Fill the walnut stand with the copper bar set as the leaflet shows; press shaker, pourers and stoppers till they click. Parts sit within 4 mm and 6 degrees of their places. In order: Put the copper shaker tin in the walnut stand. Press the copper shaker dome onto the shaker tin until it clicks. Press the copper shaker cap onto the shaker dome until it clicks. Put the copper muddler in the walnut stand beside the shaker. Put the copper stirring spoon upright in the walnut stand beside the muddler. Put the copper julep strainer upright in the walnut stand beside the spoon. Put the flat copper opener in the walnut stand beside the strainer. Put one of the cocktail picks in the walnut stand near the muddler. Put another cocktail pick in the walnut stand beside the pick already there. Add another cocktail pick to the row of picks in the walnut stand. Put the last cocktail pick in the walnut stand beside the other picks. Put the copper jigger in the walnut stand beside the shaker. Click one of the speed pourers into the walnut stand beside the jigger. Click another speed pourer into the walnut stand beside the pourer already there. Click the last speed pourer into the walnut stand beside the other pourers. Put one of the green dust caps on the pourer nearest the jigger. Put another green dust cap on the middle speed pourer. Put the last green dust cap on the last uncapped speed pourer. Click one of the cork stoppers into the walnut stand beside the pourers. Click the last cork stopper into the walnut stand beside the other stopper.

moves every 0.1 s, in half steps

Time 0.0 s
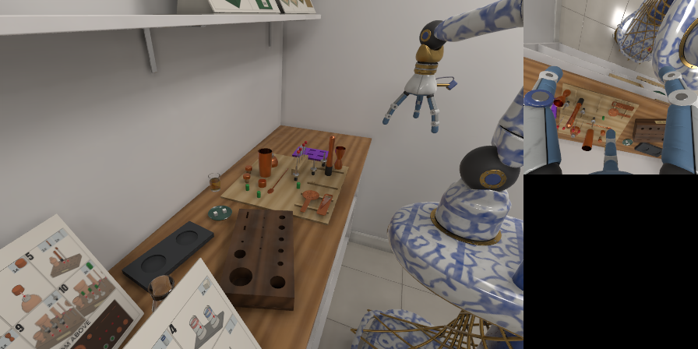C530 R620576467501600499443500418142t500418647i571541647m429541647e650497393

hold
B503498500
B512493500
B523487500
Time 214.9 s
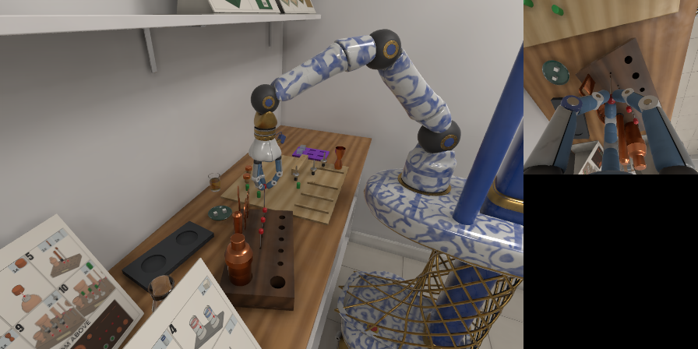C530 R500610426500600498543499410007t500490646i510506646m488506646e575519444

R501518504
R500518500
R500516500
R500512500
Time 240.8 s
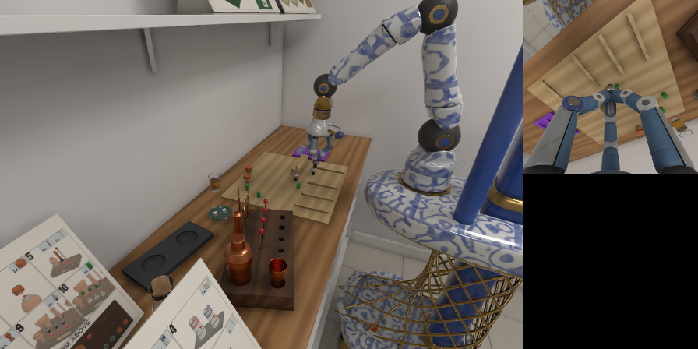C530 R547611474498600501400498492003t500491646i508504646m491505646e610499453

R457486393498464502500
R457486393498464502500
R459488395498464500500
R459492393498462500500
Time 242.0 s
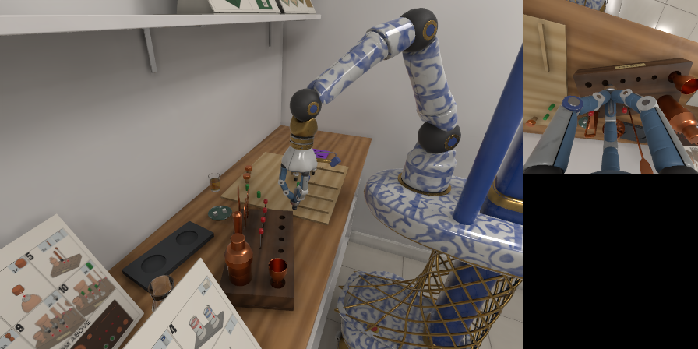C530 R520609406496600498437496422003t500491646i508504646m491504646e589509436

R460518396498464502500
R460528398498466502500
R461540406499468504500
R470552427498474502500
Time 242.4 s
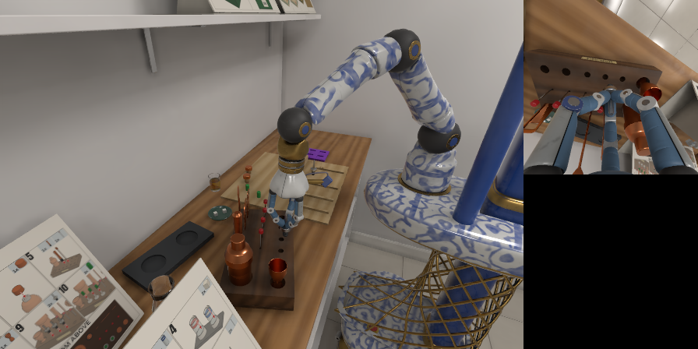C530 R512615385497600497459496409003t500491646i508504646m491504646e578520427

R479556452498482502500
R489546477
R497532494498498502500
R500516500
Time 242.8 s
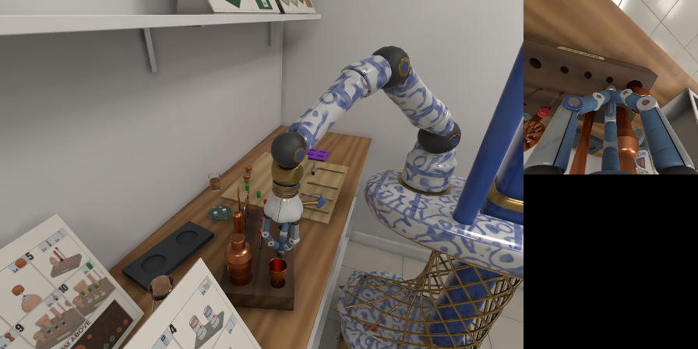C530 R510625378496600496466495406003t500491646i508504646m491504646e573527423

hold
hold
R500498502
hold
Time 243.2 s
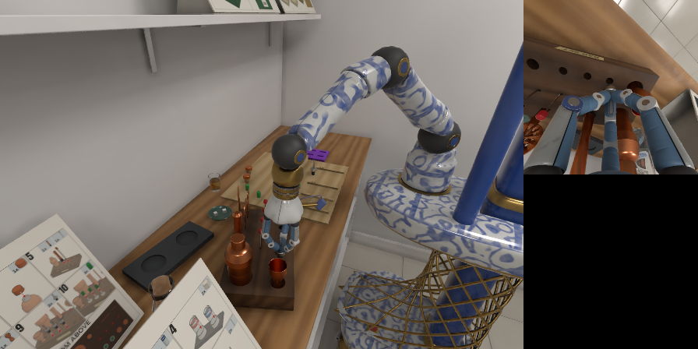C530 R510625378496600496466494406003t500491646i508504646m491504646e573527423

hold
hold
R500504500i489493493
R502508502
R504512501500500502500
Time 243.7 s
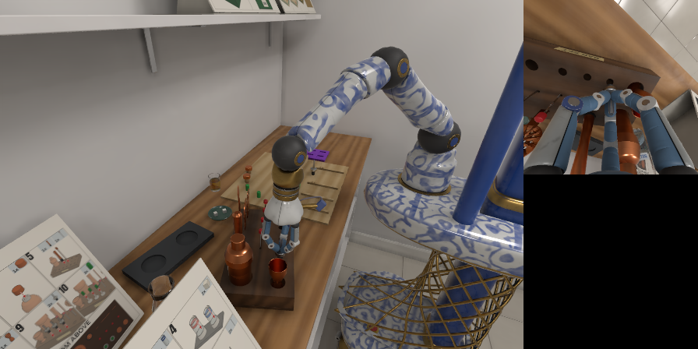C530 R510626378496600496466494406003t500491646i508504646m491504646e572527423

R502514502
R502514500
R500516500
R500514500
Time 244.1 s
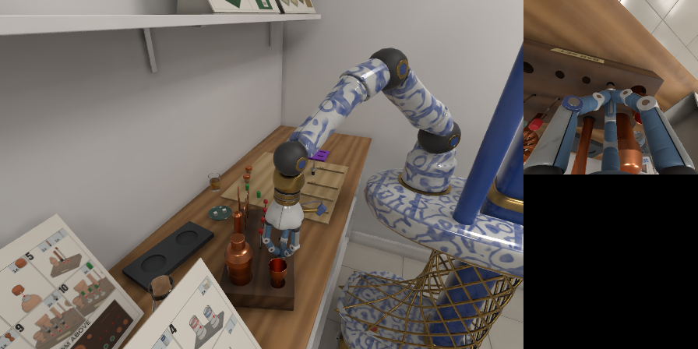C530 R510630378495600496466494406003t500491646i508504646m491504646e572528423

R500510500
hold
R500502500
hold
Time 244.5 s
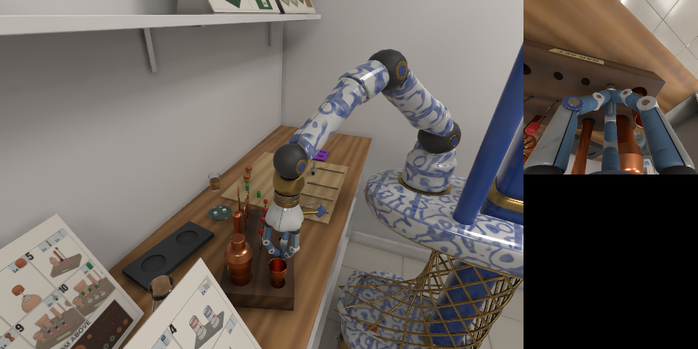C530 R510631378495600496466494406003t500491646i508504646m491504646e572528422

R500500500
R500500500t499513493i485491491m517490489
R500508500t499522486i475485480m527484478
R500516500t499528480i468481470m534480468
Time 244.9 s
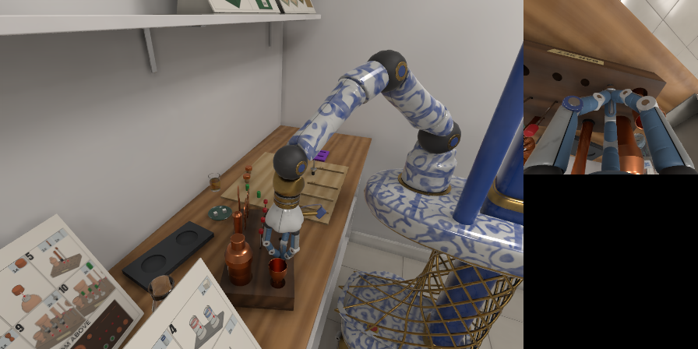C530 R510632378495600496466494406002t500492646i508504646m492504646e571529422

R500522500t499528479i467481469m534480467
R500526500t499527480
R500526502t499527480
R500520502
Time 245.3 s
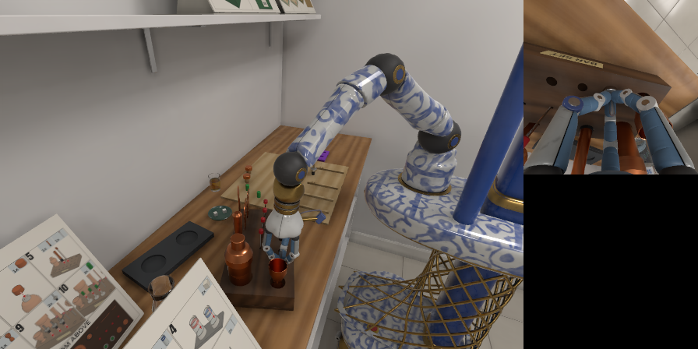C530 R510635378495600495466494406001t500492645i508504645m492504646e570531422

R500520502
Ri466481468m534481468
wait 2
R500510502
R500502502
R500496502
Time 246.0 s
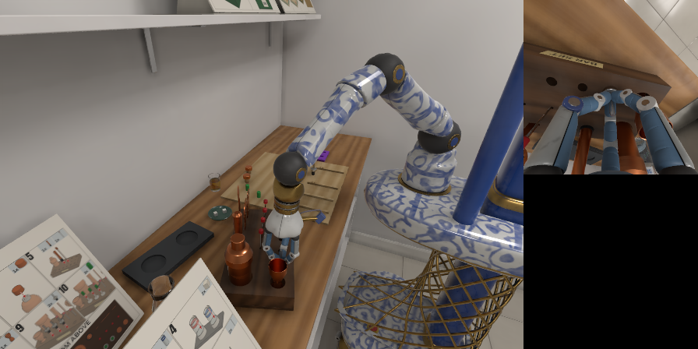C530 R510635378495600495466494406001t500493645i508504645m491504646e570530422

R500492500
R500492500
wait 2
R500496500t500514491i481489486m520489486
R500498500t500501500i499500500m501500500
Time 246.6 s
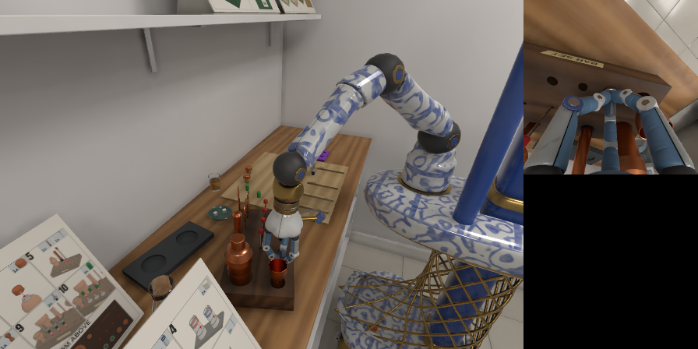C530 R510635378495600496466494406002t500492645i508504646m491504646e570530422

Rt500499500i501500500m499500500
Rt500499500i501501500m499500500
Rt500499499i501501499m499500499
Rt500498499i501501499m498501499
Rt500497499i503502499m497502499
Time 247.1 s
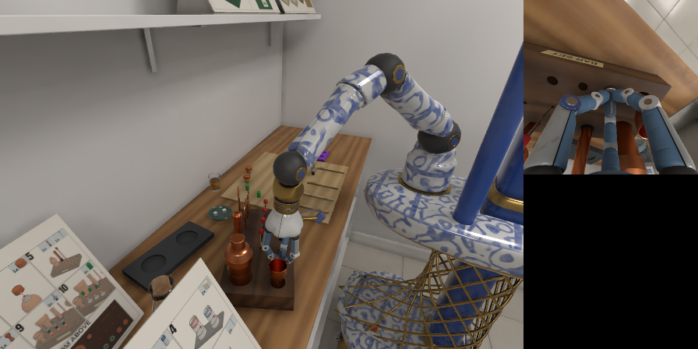C530 R510635378495600496466494406007t500489645i510505646m489505646e570530422

Ri502501500
R500498500t500497501i503502501m497502501
R500486500t500496501i504503501m497502501
R502468502t500496502m497502501
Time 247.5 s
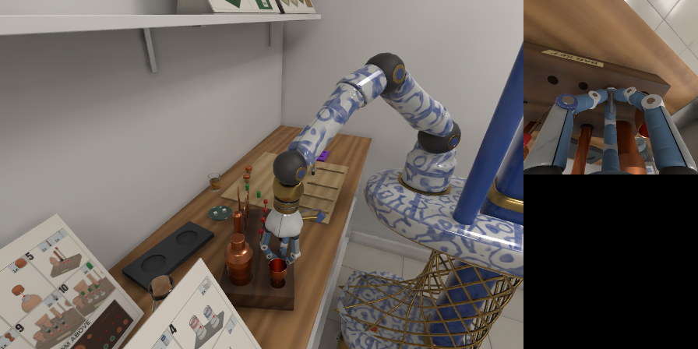C530 R510634378495600496466494406015t500485646i513507646m486507646e571530422

R503440506t500497501
R506418511
R513416537t500499500m500501500
R521426564t500499500
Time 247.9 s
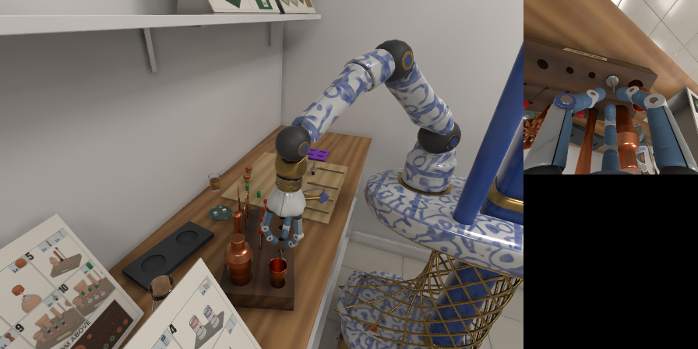C530 R511619382495600495466494406020t500482647i516509646m484509647e576522426

R528442585502500498500
R533456596
R534468602
R535474608502500498500
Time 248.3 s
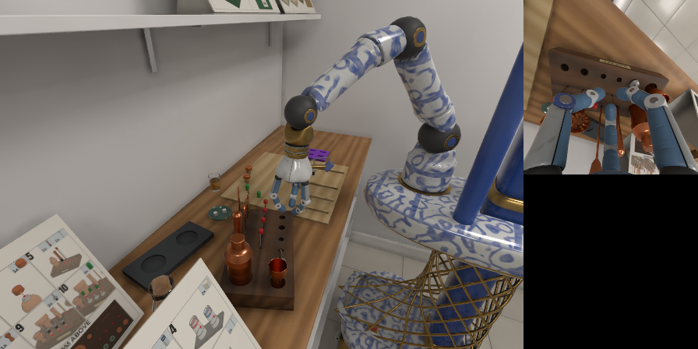C530 R517609401495600496466494406021t500481647i516509646m484509647e586511437

R535480610504500497500
R537484608
R537488610
R535492610501500496500
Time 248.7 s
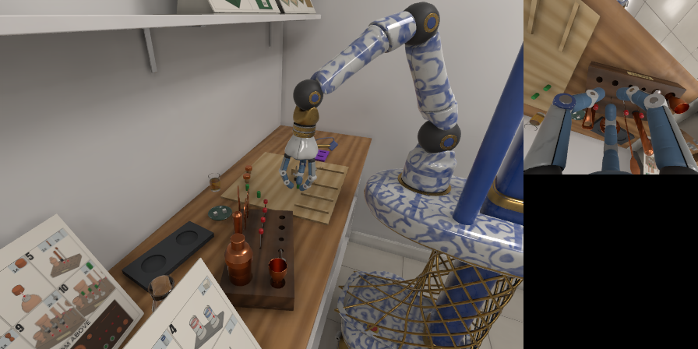C530 R525606423495600496466495406021t500481647i516509646m484509647e597504446

R535496610503500495500
R535498608
R537500610
R537502610502500498500
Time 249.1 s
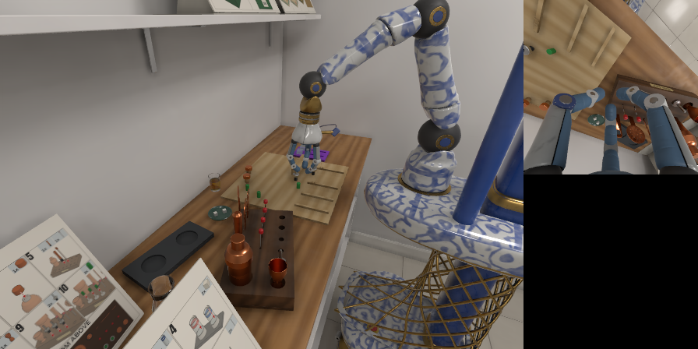C530 R532605446497600497466496406021t500481647i516509646m484509647e605501452

R535504608
R535506606504500497500
R537510608
R537514608504500497500
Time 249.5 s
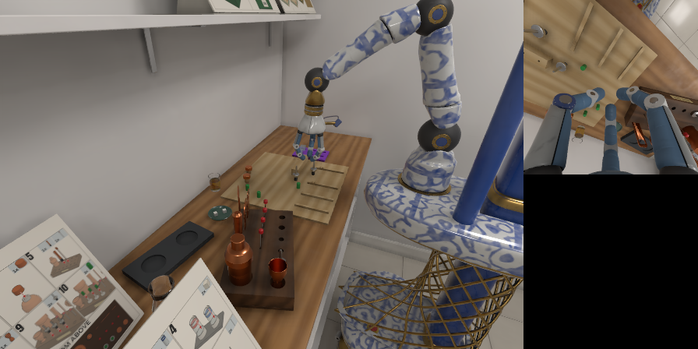C530 R540606469498600498466497406021t500481647i516509646m484509647e609500456

R535516608
R535520608e491506523
R534526604502500498500
R534532602504500497500
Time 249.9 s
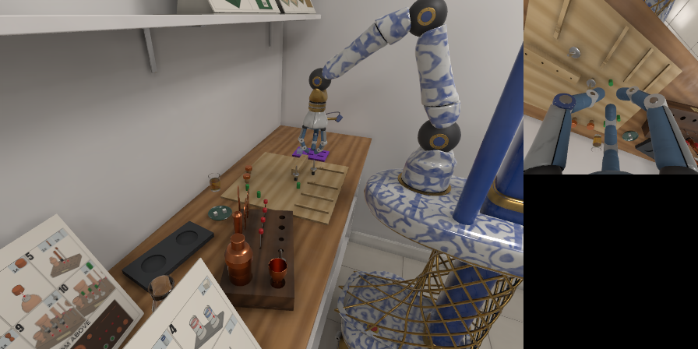C530 R547611491499600498466498406021t500481647i516509646m484509647e607501462

R534542598
R530552591
R521560568
R514560543
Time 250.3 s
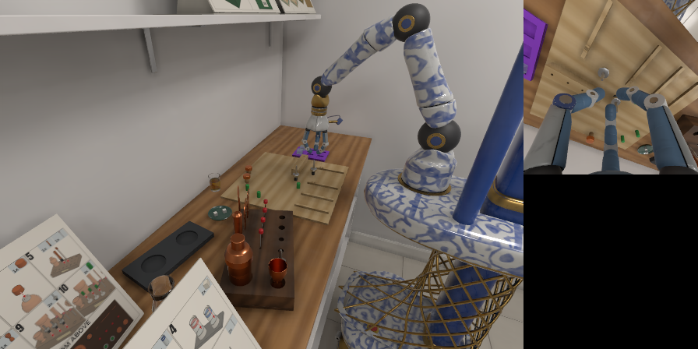C530 R553621510500600499466499406021t500481647i516509646m484509647e602505472

R505548520
R503532508
R500514500502500500500
R500504498
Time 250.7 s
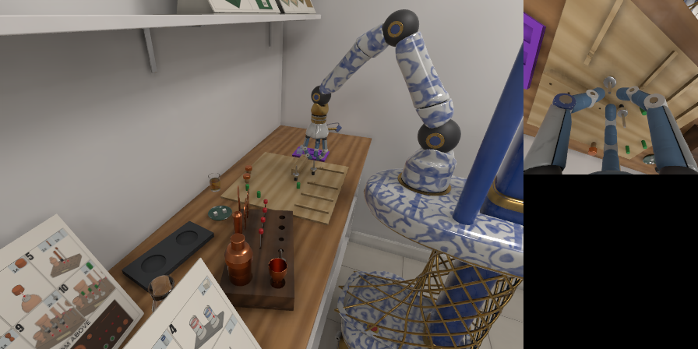C530 R554628512500600499466499406021t500481647i516509646m484509647e599508476

hold
hold
hold
R502508502
R503516504
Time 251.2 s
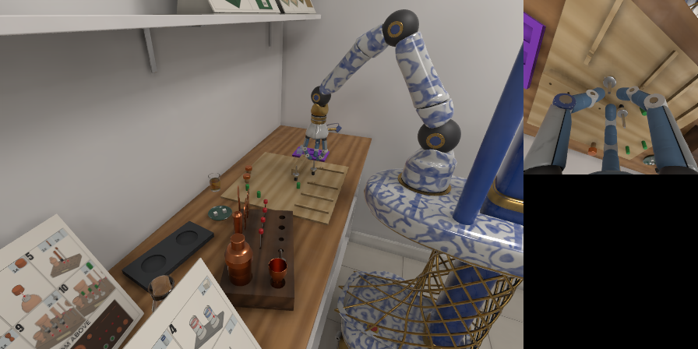C530 R554629512500600500466500406021t500481647i516509646m484509647e598508476

R503526504
R500530502
R500532502
R500532500
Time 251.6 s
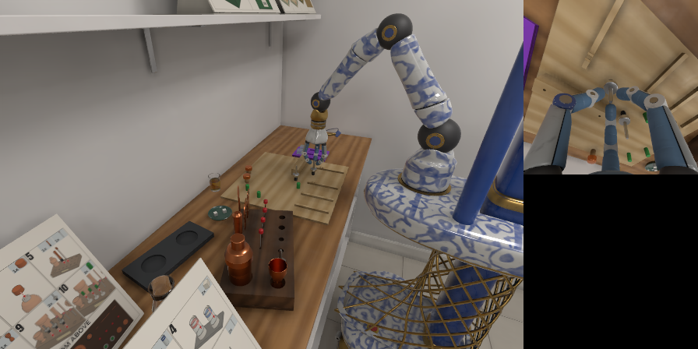C530 R554635513500600500466500406021t500481647i516509646m484509647e595511478

R500528500
R500520500
R500510500
hold
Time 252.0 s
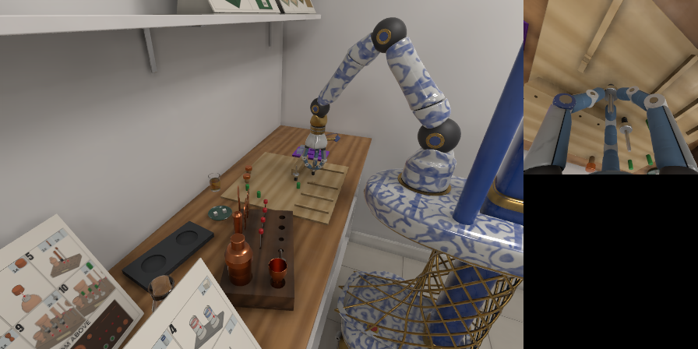C530 R554640513500600500466500406021t500481647i516509646m484509647e593513480

hold
hold
Rt500505500i496498500m504497500
hold
Rt500505500i496498500m505497500
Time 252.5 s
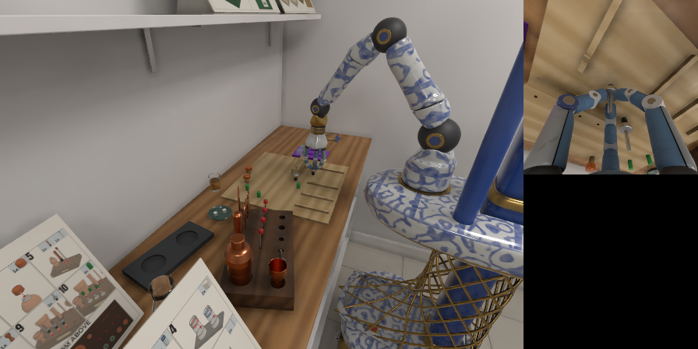C530 R554640513500600500466500406013t500486647i513508646m487507647e593513480

Rt500505500i496498500m505498500
Rt500505500i496498500m505498500
Rt500505500i496497500m505497500
Ri496497500m503498500
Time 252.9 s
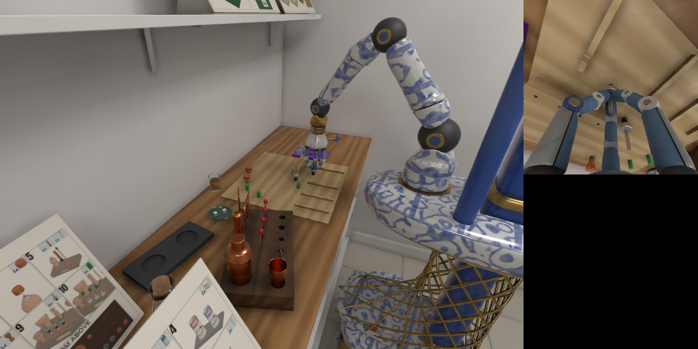C530 R554640513500600500466500406005t500490647i510506647m491506648e593513480

Rt500502499i498498499m504497498
Rt500506496i493496495m509495494
Rt500510494i488493492m513492491
Rt500508495i491495494m510494493
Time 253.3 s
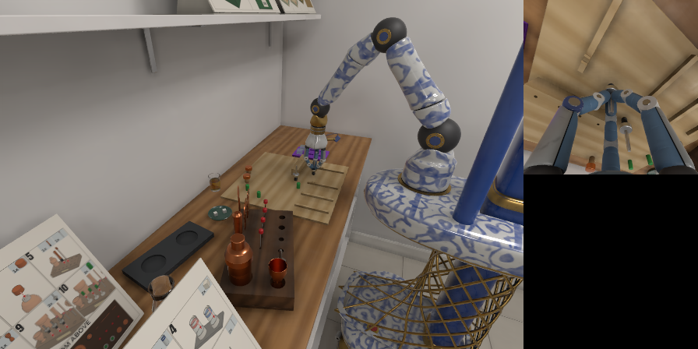C530 R554640513500600500466500406003t500491646i509505646m492505647e593513480

Rt500508496m509494494
hold
hold
R500486500
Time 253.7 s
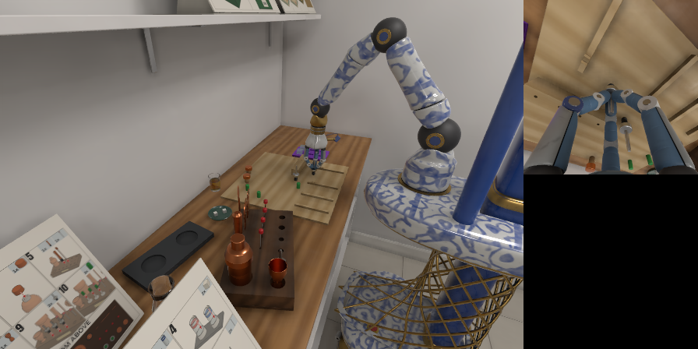C530 R554640513500600500466500406003t500491646i509505646m492505646e593513480

R499470496
R493446481
R487430461500498500500
R479428438500496500500
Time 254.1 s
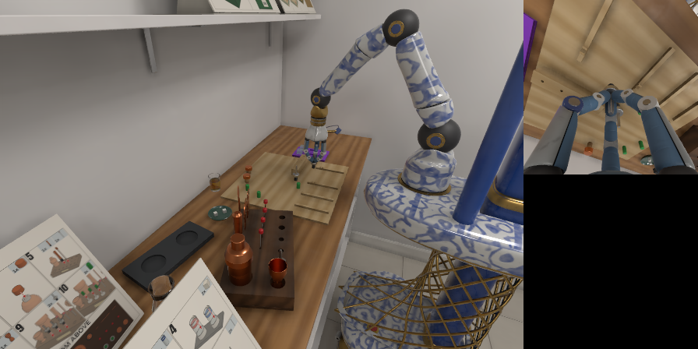C530 R552628507499600500467500406003t500491646i509505646m492505646e598508474

R473436419500494500500t500509495i489494494m511493493
R468448410498494500500t500510495i488494493m513492492
R465456404498494500500
R464464402498494500500i487493493
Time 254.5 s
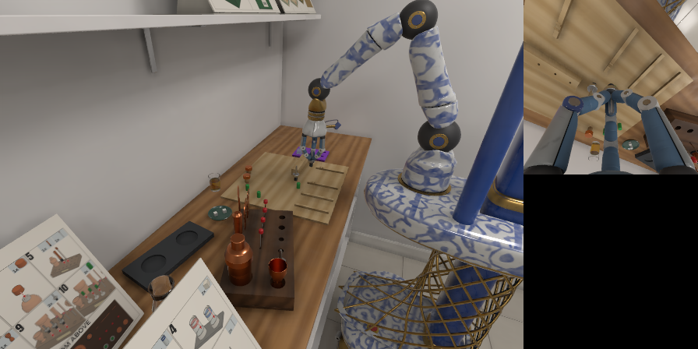C530 R546617488499600501471500404003t500491646i509505646m492505646e604502464

R464468400498494500500t500510495
R464472400498494502500
R464476398498494502500
R464478398498494502500
